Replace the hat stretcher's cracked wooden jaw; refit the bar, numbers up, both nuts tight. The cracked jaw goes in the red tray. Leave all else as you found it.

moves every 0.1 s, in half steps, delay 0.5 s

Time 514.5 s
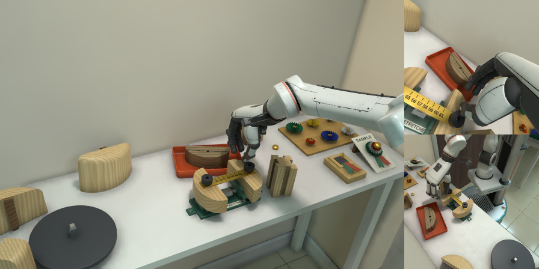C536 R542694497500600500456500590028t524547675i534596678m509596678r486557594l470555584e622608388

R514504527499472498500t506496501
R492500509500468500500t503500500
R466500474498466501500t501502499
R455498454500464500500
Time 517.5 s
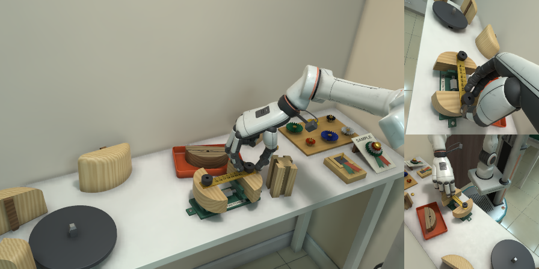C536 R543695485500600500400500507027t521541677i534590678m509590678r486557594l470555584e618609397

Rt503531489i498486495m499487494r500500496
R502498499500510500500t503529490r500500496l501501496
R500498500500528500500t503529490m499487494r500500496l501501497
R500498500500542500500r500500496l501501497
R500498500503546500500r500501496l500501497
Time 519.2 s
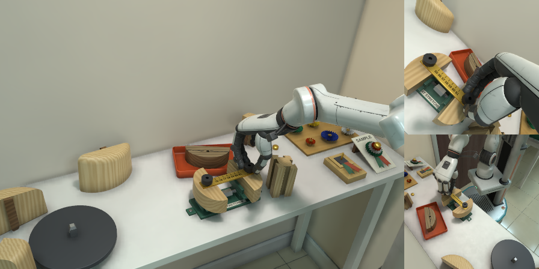C536 R543695485500600499441500580020t517544676i534586677m509587677r486560580l469560572e628609381

R503496503502522499500
R501500502500494500500t516530490
hold
R501498502
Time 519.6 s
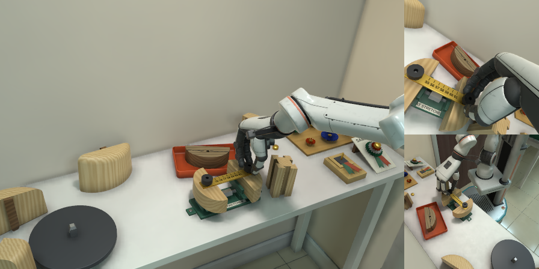C536 R543695485499600499469500595020t515545676i535585677m508587677r485561579l469560572e629609382

Rt516530490i496488496
hold
R502500499500500500500
Rt517530490i497487496
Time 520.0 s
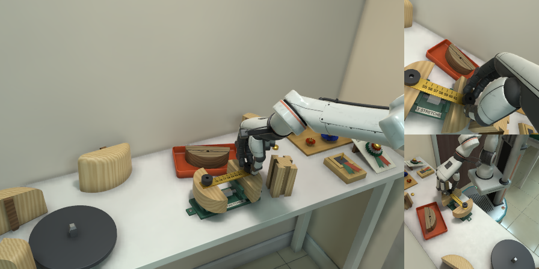C536 R543695485499600500470500595020t516545676i535585677m508586677r485561579l469560572e629609382

hold
R501500502
Rt514523493i497490496m500489495
Rt505508499i499497499m500496499
Rt500499500i500501500m500501500
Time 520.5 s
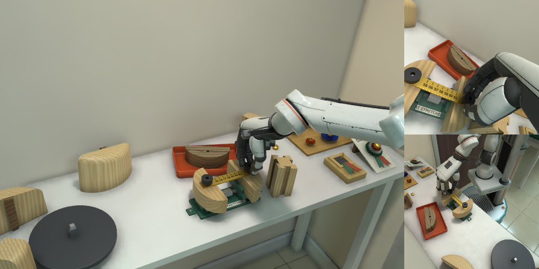C536 R543695485499600500469500595020t517545676i534586678m508586677r485561579l469560572e629609382

Ri500502500m500501500
R502500499t501499500i500503500m500502500
Rt502499500i500503500m500502500
Rt503495500i500506500m500506500r501499502l500499502
Rt504494500m501507500l499500504
Rt504497500m501505500r501497508l500498505
Rr500498505l501497508
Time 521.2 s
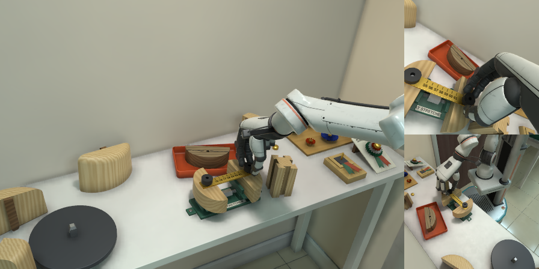C536 R543695485499600500469500595024t515542676i534588678m508588678r485561579l469560572e629609382

R503496500t502498500i499504500m500503500r500496506l502496505
R503482500500502500500t501492500i499509500m500508500r499499507l501499503
R502466499t501489500i500512500m500511500l501500502
R503446495500500500500r500501504l501500503
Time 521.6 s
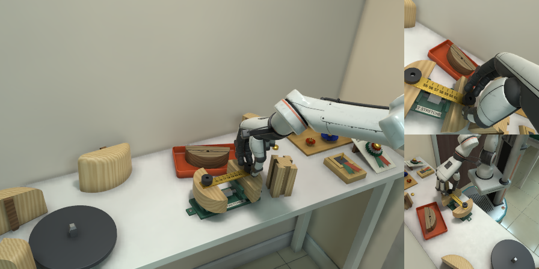C536 R543695485499600500470500595036t519537676i534594677m508595678r486560581l468560575e629609382

R508432488500496500500r500500502
R516426469500492500500r500500501
R525430451499488498500
R530436445499484498500
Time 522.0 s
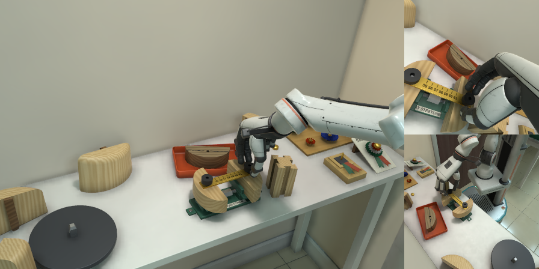C536 R543693485499600500471500596047t521532676i533601678m509601678r486556591l469556581e629609382

R528446446499484498500
R520462458499488498500
R514476473499492498500
R506488488
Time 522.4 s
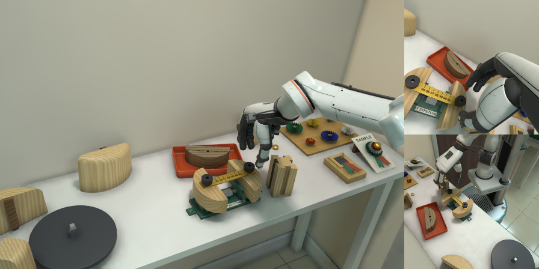C536 R545679480499600500467500594059t522526676i534607678m509607678r486557594l470556584e636611376

R502496496
hold
hold
hold
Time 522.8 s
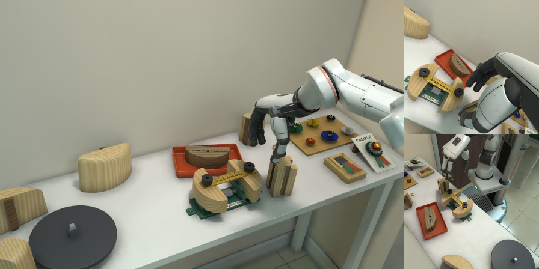C536 R550668470500600501458499591060t522526676i534607678m509607678r486557594l470556584e642614369

hold
hold
R501500502
hold
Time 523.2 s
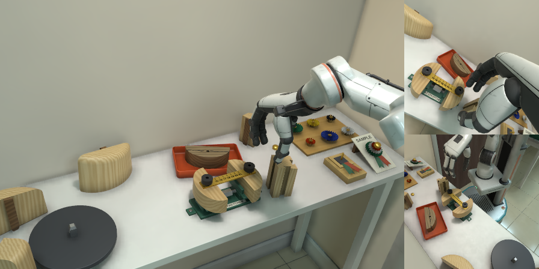C536 R550668469500600500457500590060t522526676i534607678m509607678r486557594l470556584e642614369

hold
R503500500
hold
hold
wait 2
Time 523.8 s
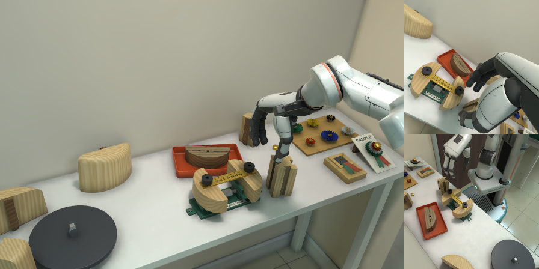C536 R550668469500600500457500590060t522526676i534607678m509607678r486557594l470556584e642614369

hold
hold
hold
hold
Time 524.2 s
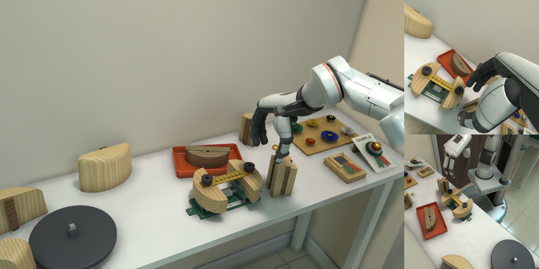C536 R551668469500600500457500590060t522526676i534607678m509607678r486557594l470556584e642614369

hold
hold
hold
hold
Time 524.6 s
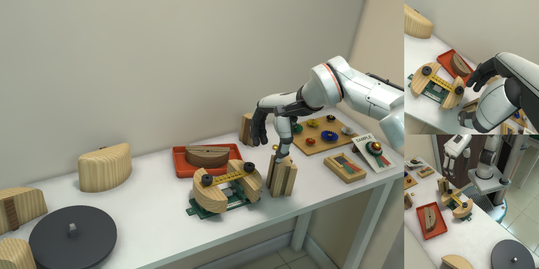C536 R551668469500600500457500590060t522526676i534607678m509607678r486557594l470556584e642614369

done
